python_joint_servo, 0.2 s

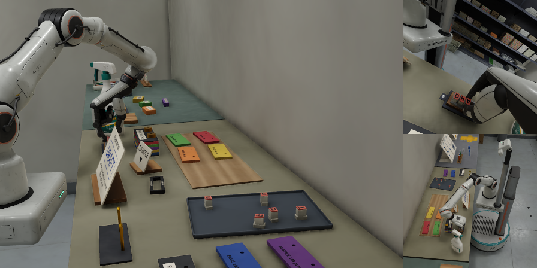R joints -62 47 67 -14 116 -166, 258 526 53, 2 -14 -99, -99 -12 0, 5, tips 21 48 176, 23 84 178, 9 64 89, -15 61 79, -31 60 72. Torso joints 495. Base. Camera 518 -1075 464, 4 97 -25, 100 -5 -3
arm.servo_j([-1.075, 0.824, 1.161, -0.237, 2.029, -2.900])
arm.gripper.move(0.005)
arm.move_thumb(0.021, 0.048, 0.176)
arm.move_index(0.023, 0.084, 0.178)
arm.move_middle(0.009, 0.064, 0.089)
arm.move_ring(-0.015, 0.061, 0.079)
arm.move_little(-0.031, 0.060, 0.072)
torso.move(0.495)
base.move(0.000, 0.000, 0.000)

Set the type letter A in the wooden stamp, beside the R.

arm.servo_j([-1.076, 0.822, 1.163, -0.237, 2.030, -2.898])
arm.gripper.move(0.006)
arm.move_thumb(0.021, 0.047, 0.176)
arm.move_index(0.023, 0.085, 0.178)
arm.move_middle(0.009, 0.063, 0.090)
arm.move_little(-0.030, 0.059, 0.073)
